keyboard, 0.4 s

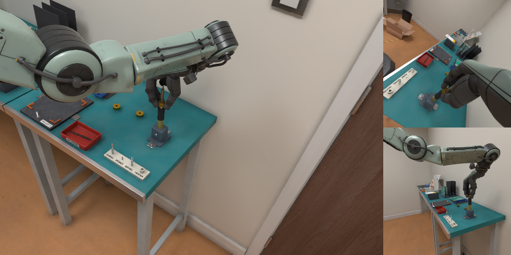R -13 551 672, 0 100 0, -86 0 50, 9, tips 19 42 148, 31 71 150, 7 69 149, -14 49 73. Camera 702, 9 69 72, 99 -13 0

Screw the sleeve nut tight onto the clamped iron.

> a1 f1 s1 e26 x9 ring 0 1 -3
